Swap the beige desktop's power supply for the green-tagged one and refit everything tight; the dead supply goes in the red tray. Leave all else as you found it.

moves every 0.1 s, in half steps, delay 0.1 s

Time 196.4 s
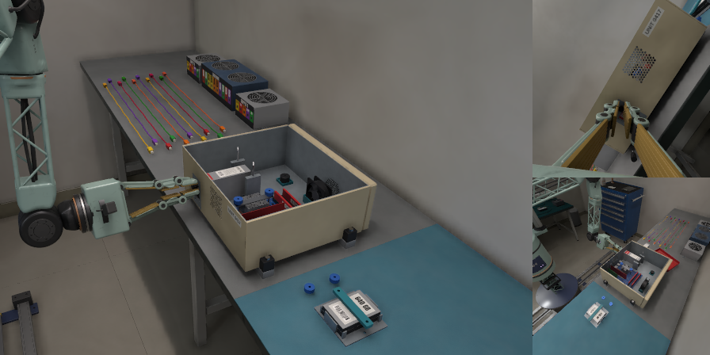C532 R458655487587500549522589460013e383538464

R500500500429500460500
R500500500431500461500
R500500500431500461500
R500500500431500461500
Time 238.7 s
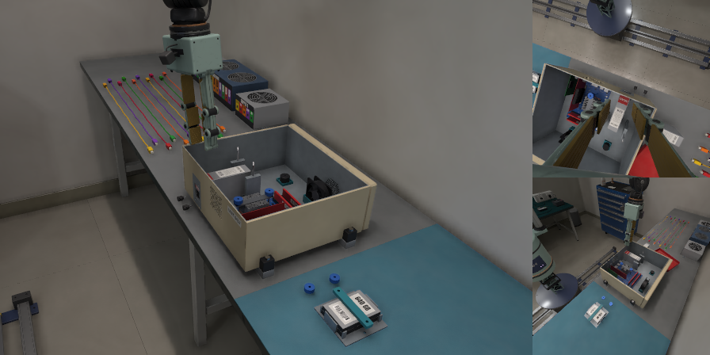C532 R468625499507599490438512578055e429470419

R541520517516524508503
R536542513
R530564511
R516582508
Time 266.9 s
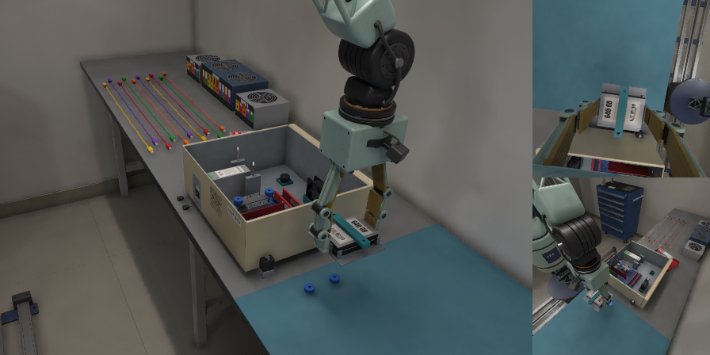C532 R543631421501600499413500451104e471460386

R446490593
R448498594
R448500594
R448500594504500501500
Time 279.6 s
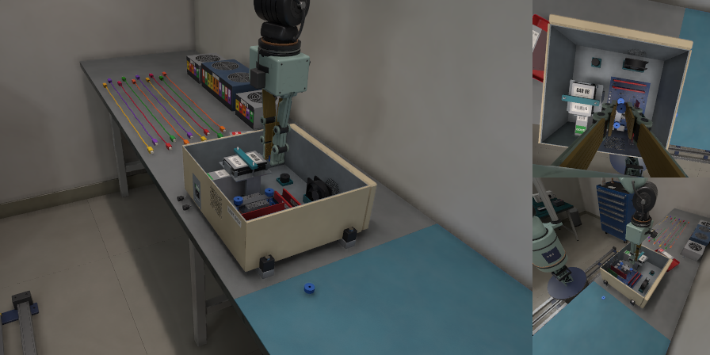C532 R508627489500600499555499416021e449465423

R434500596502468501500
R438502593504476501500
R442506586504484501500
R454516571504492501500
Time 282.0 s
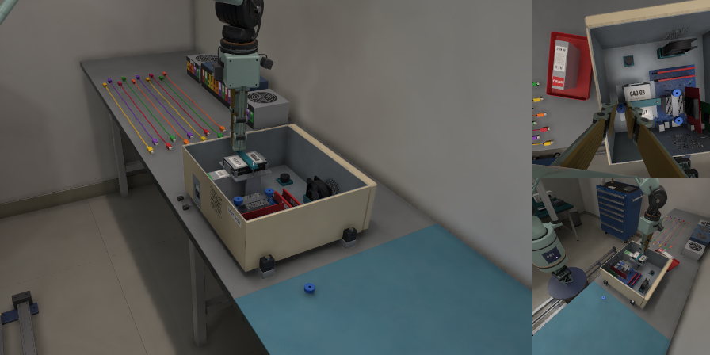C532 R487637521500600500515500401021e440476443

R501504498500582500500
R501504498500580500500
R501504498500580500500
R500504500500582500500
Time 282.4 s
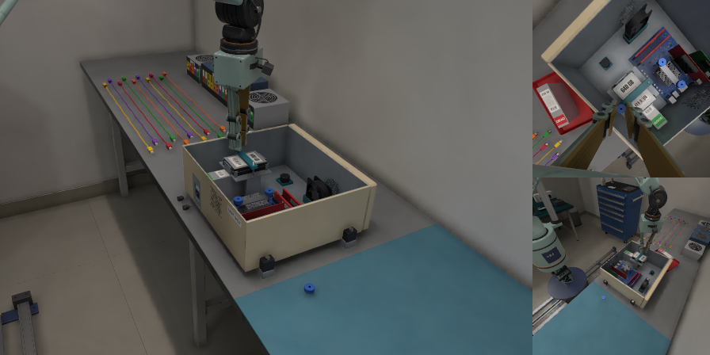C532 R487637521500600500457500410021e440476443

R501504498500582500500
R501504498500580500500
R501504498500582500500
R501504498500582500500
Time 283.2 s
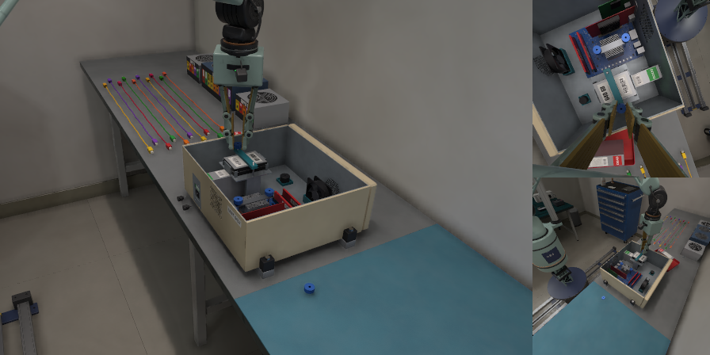C532 R487637521500600500400500509021e440476443

R499504497500582500500
R499504497500582500500
R501504498500582500500
R501504498499580502500
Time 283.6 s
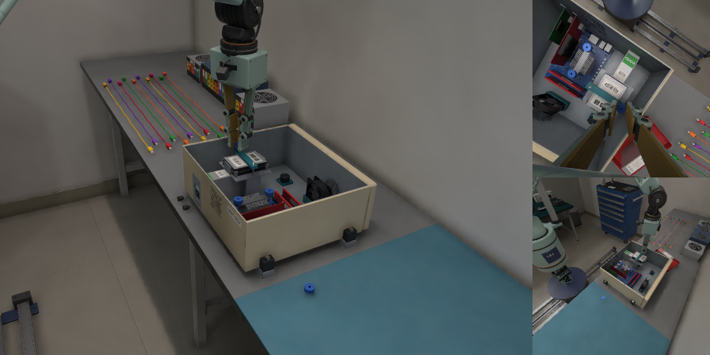C532 R487637521500600500423500564021e440476443

R500504500499580502500
R498504499500582500500
R498504499500582500500
R500504500500582500500
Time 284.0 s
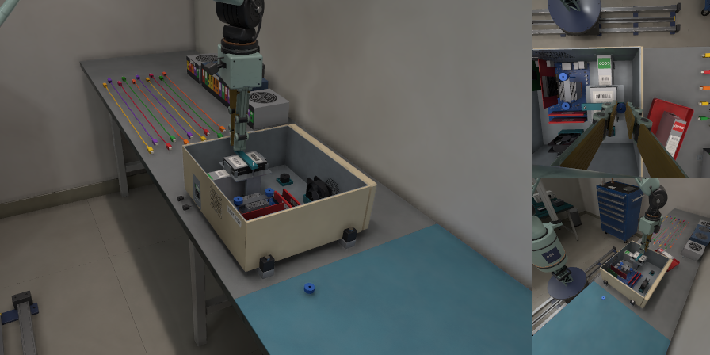C532 R487637521500600500473500596021e440476443

R500504500499580502500
R500504500500582500500
R500504500500582500500
R500504500500580500500
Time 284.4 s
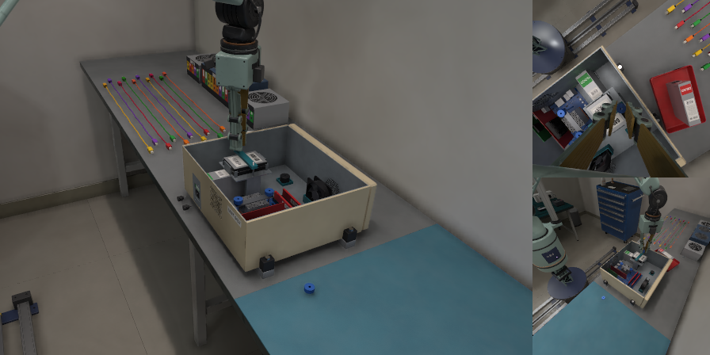C532 R487637521500600500533500594021e440477443

R500504500500580500500
R500504500500582500500
R500504500500582500500
R500504500500582500500
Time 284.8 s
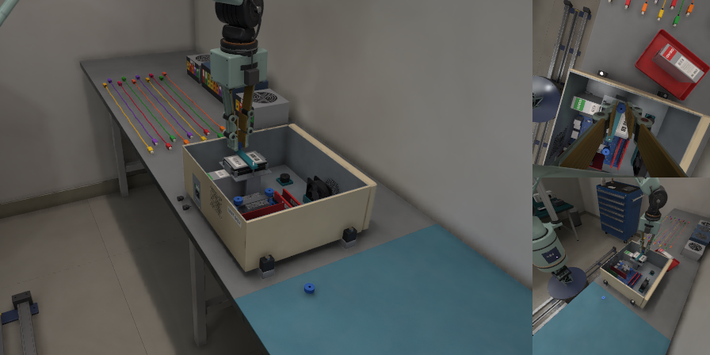C532 R487637521500600500581500559021e440477443

R500504500500582500500
R500504500500582500500
R500504500500580500500
R500504500501578498500
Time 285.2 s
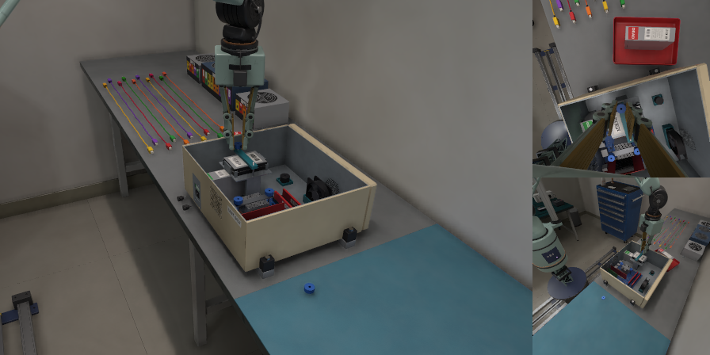C532 R487637521500600499600500502021e440477443

R500504500501554498500
R500504500500522500500
hold
hold
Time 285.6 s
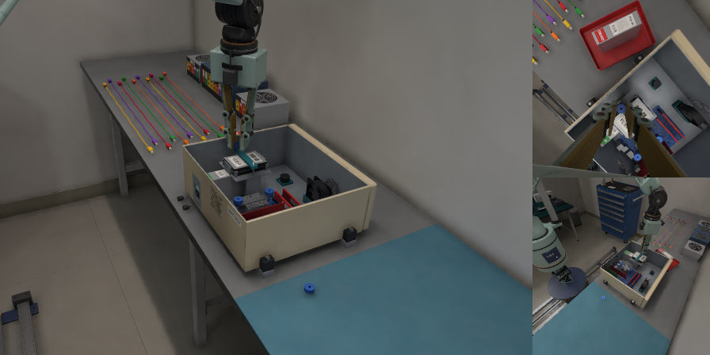C532 R487637521500600500593500464021e440477443

R500500500
hold
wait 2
R500502500500468500510
R500504500500434500507
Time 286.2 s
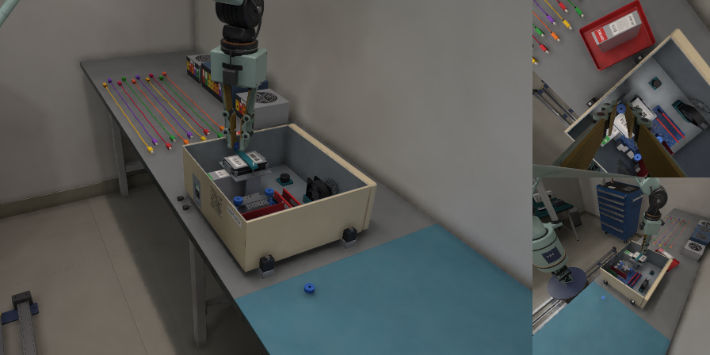C532 R487637521500600500594500467021e440477443

R500504500500420500500
R500504500500418500500
R500500500500420500500
R500498500500420500500
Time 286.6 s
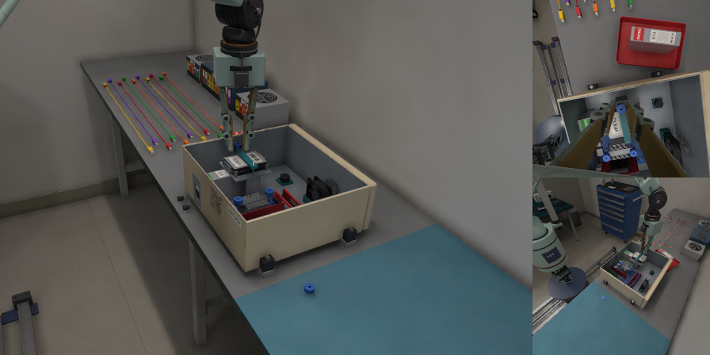C532 R487637521500600500597500525029e440477443

R500500500499420502500
R500500500499420502500
R500500500500420500500
R498498499500420500500
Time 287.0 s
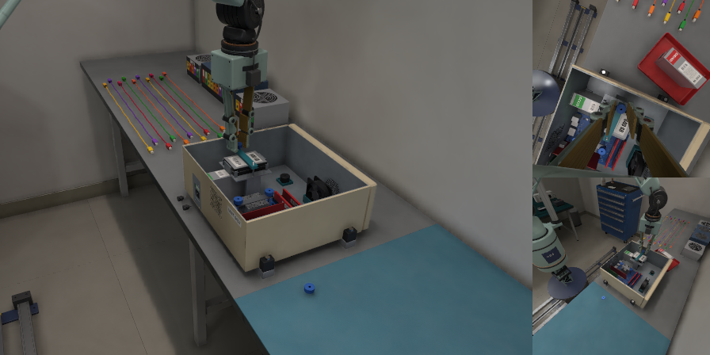C532 R487637521500600500565500576029e440477444

R500498500500420500500
R502502501500420500500
R500500500500420500500
R500500500500420500500
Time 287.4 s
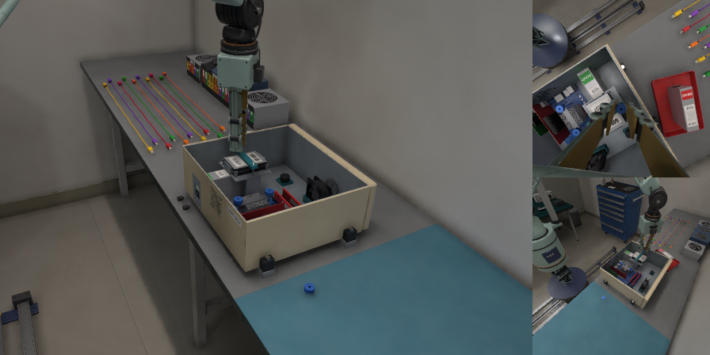C532 R487637521500600500510500599029e440477443

R500500500500420500500
R501500498500420500500
R500500500500420500500
R500500500500420500500
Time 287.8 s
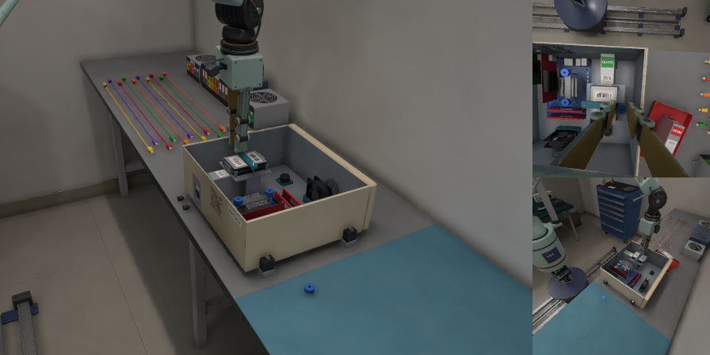C532 R487637520500600500452500588029e440477443

R500500500500420500500
R500498500500420500500
R500498500500420500500
R500500500500420500500
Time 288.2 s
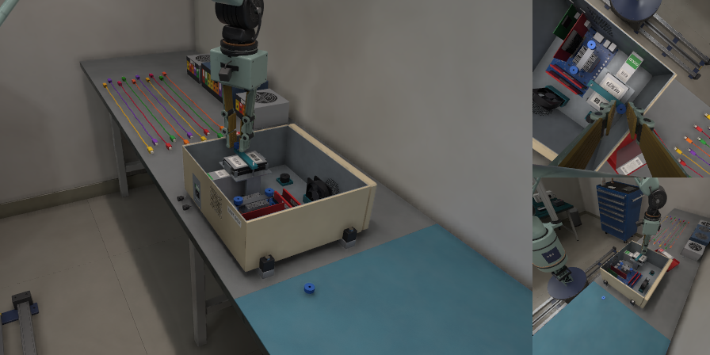C532 R487637520500600500411500545029e440476443

R500500500498420499500
R500500500498420499500
R500500500500420500500
R501500498499420502500
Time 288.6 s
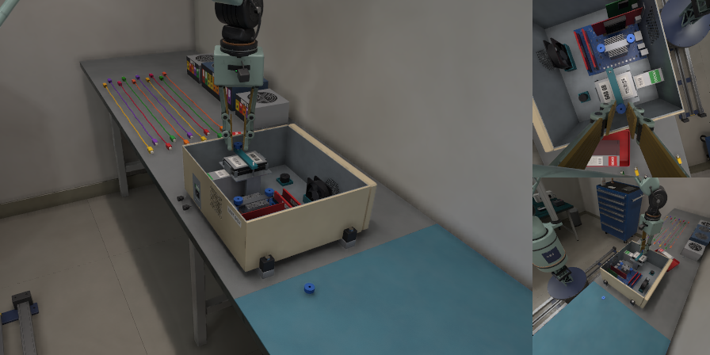C532 R487637521500600500401500486029e440477443

R500500500499420502500
R499500502500420500500
R500500500500420500500
R500500500500420500500
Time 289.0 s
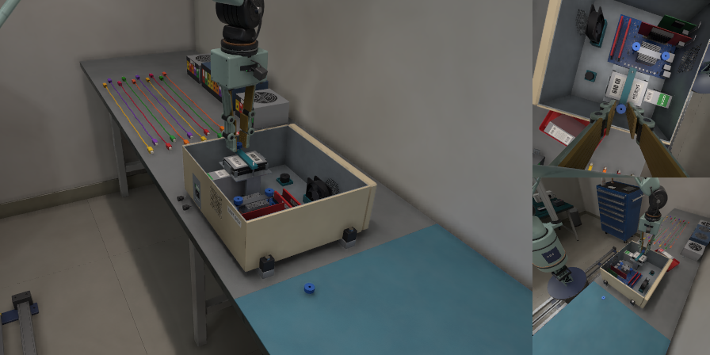C532 R487637521500600499427500432029e440477443

R500502500500422500500
R500500500500420500500
R500498500500420500500
R500500500500420500500
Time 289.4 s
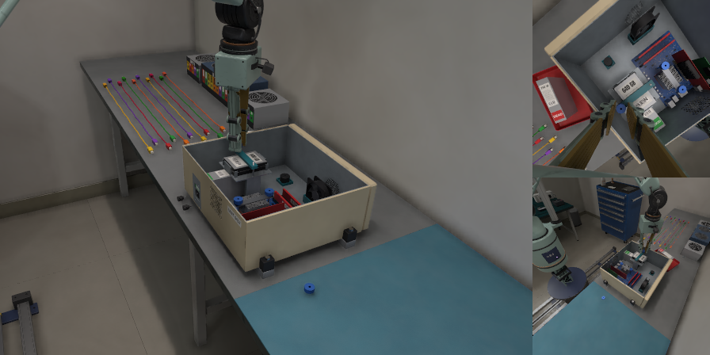C532 R487637521500600499478500402029e440477443

R500500500500420500500
R500500500500420500500
R500500500499420502500
R500498500499420502500
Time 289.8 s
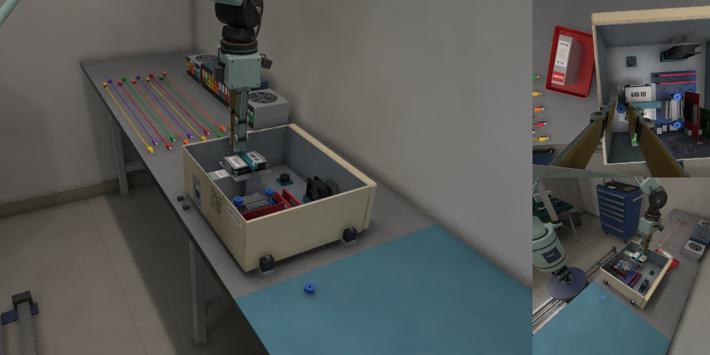C532 R487637521500600500538499407029e440477443

R502500501500426500488
R500500500500474500500
R500500500500538500500
R500500500500574500500
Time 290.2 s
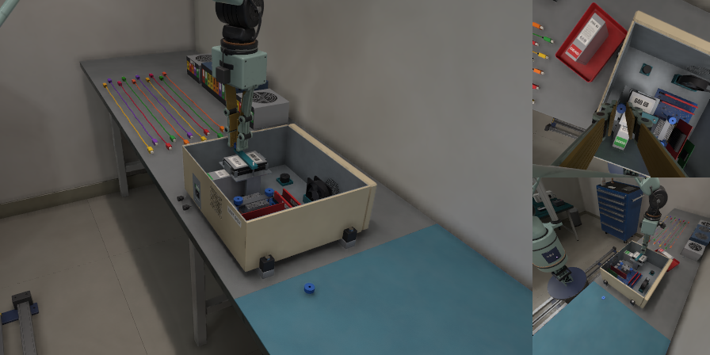C532 R487637521500600499565499424022e440477443

R500500500500582500500
R500500500500582500492
R500500500501582498500
R500500500501580498500
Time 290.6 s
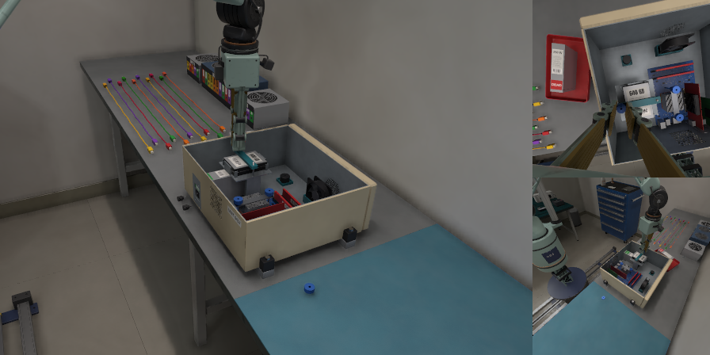C532 R487637521500600499510499401022e440477443

R500500500500580500500
R501500498500580500500
R501500498500580500500
R500500500500580500500
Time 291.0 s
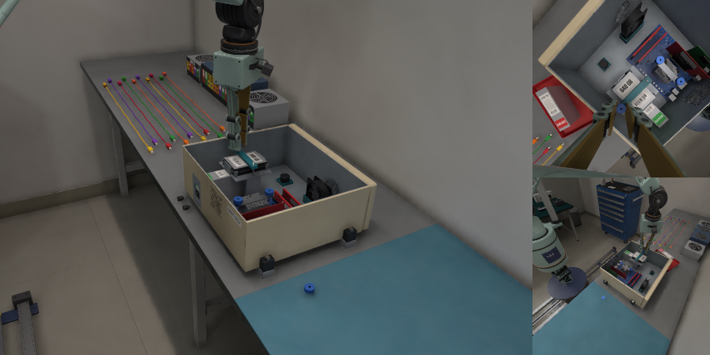C532 R487637521500600500452500412022e440477443

R500500500500580500500
R500500500500580500500
R501500498500580500500
R501500498500580500500
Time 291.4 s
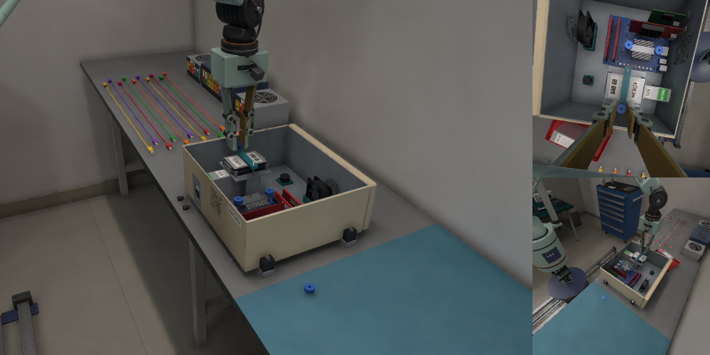C532 R487637521500600500411500455022e440477443

R501500498500580500500
R500500500500580500500
R500500500500580500500
R500500500500580500500
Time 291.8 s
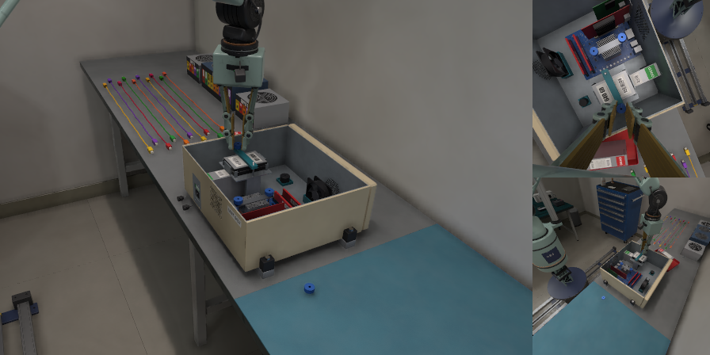C532 R487637521500600500401500514021e440477443

R501500498500580500500
R501500498498580499500
R500500500498580499500
R498500499500580500500
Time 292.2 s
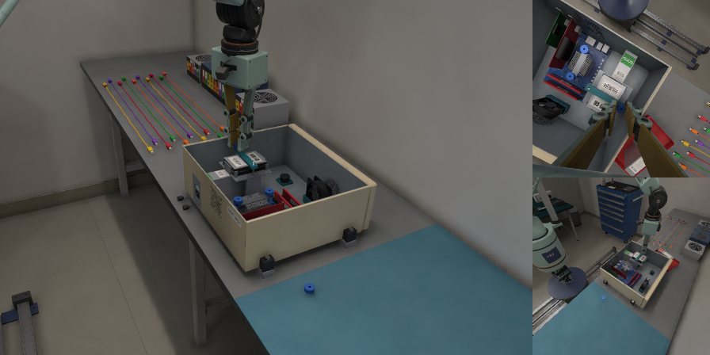C532 R487637521500600500427500568022e440477443

R498500499501580498500
R501500498500580500500
R500500500499580502500
R501500498499580502500
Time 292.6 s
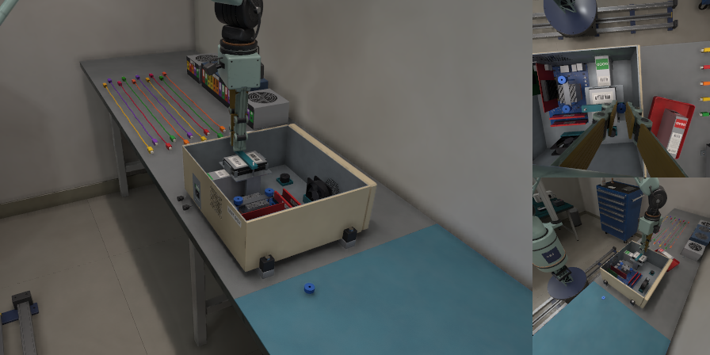C532 R487637521500600500478500598021e440476443

R500500500500580500500
R500500500501580498500
R500500500500580500500
R500500500500580500500
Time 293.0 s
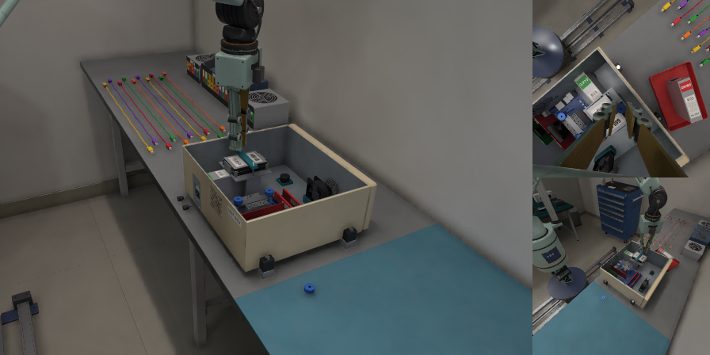C532 R487637521500600500538500593021e440477443

R500500500500580500500
R500500500500580500500
R500500500500580500500
R500500500500580500500
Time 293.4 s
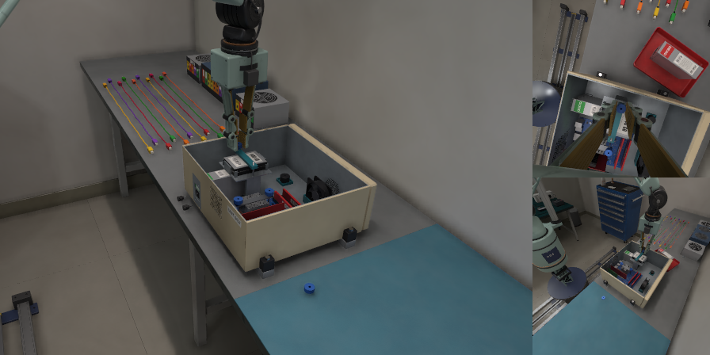C532 R487637521500600500584500555021e440477443

R500500500500580500500
R500500500500580500500
R500500500500580500500
R500500500500580500500
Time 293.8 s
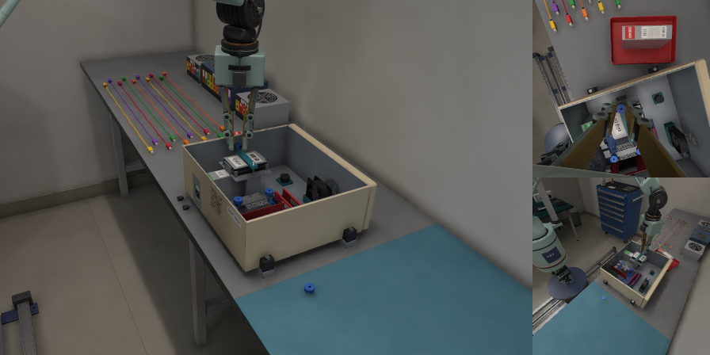C532 R487637521500600500600500497021e440477443

R500500500501558498500
R500500500501526498500
hold
hold
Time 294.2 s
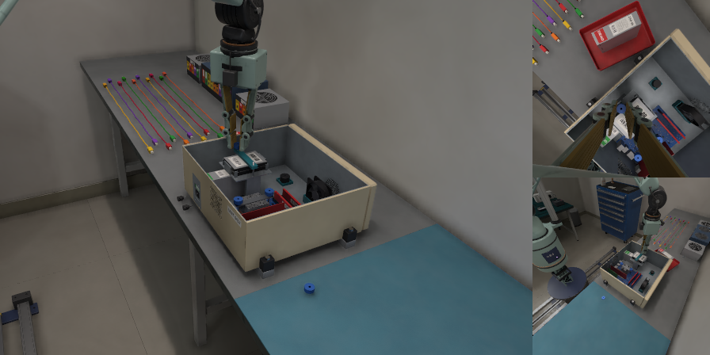C532 R487637521500600500593500464021e440476443

R500500500497466501510
R500500500498432499506
R500500500500420500500
R498500499500420500500
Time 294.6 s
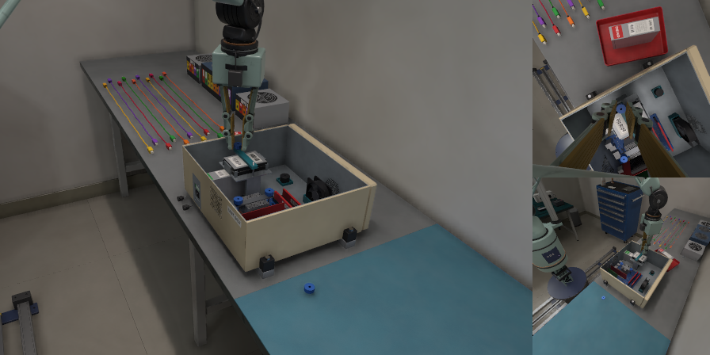C532 R487637521500600499600500495029e440477443

R501500498500420500500
R500500500500420500500
R500500500500420500500
R500502500499420502500
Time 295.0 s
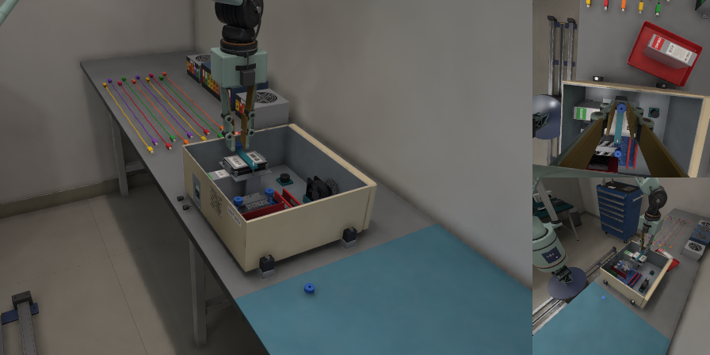C532 R487637521500600500585500553028e440477443

R500500500499420502500
R502500501500420500500
R500500500500420500500
R498498499500420500500
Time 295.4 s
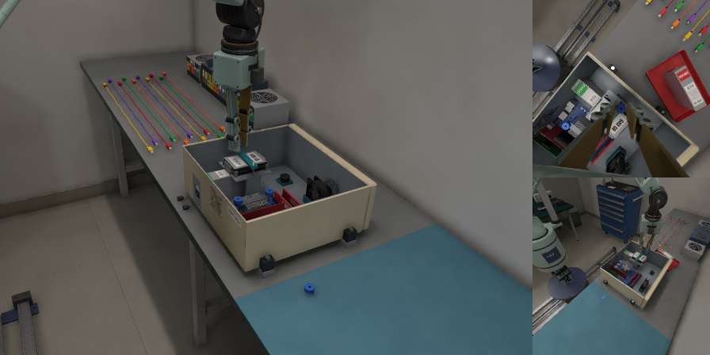C532 R487637521500600499540500592028e440477443

R500500500500420500500
R500500500500420500500
R500500500500420500500
R500500500500420500500
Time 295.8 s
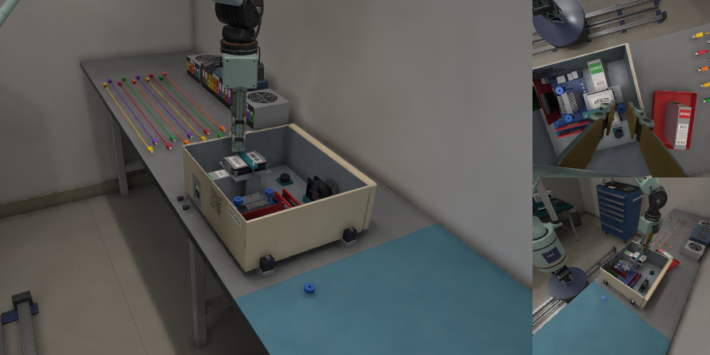C532 R487637521500600500480500598028e440477443

R500500500500420500500
R500500500499420502500
R500500500499420502500
R500500500500420500500
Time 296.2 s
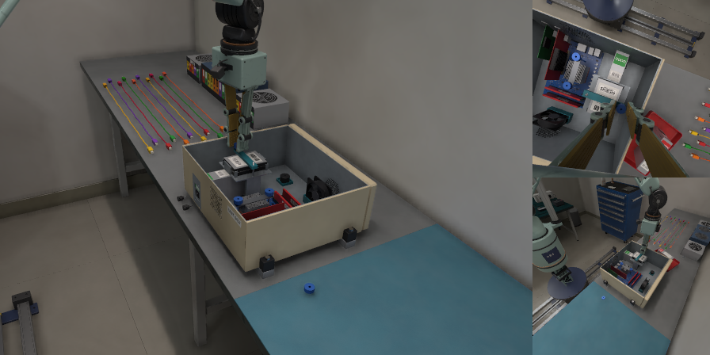C532 R487637521500600500428500569028e440477443

R500500500500420500500
R500500500500420500500
R500500500500420500500
R500500500500420500500
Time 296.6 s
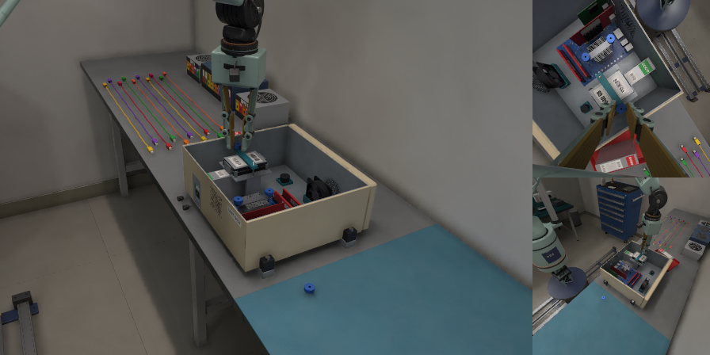C532 R487637521500600500401500516028e440477443

R500500500500422500500
R500500500500422500500
R500500500500420500500
R500500500500420500500
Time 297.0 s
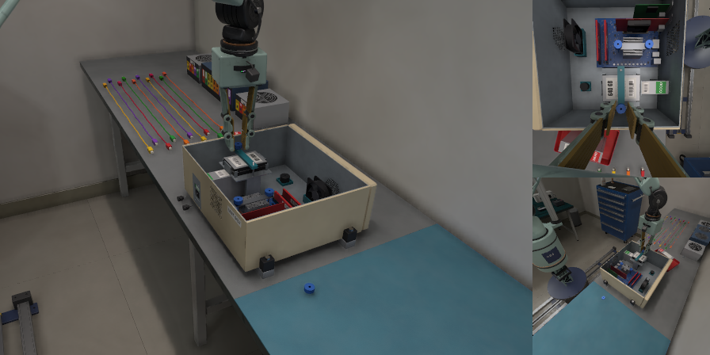C532 R487637521500600500409500458028e440477443

R500500500500420500500
R500500500500420500500
R500500500500420500500
R500500500500420500500
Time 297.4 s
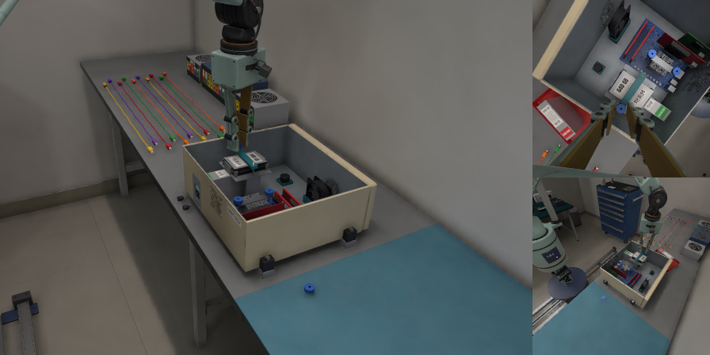C532 R487637521500600500450500413028e440477443

R500500500500420500500
R500498500500420500500
R500500500499420502500
R501500498499420502500
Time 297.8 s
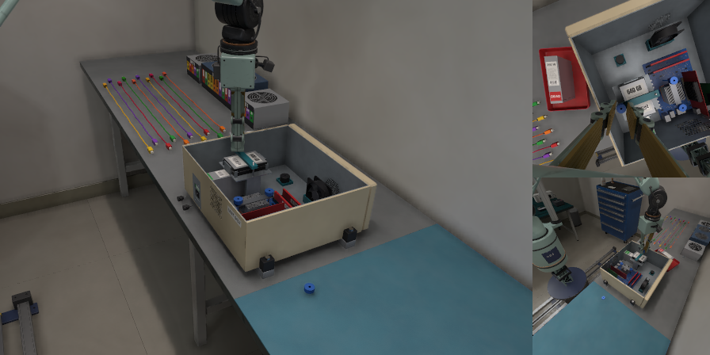C532 R487637521500600500508500400028e440476443

R502502501500420500500
R500500500500420500500
R498500499500424500489
R500500500500474500500
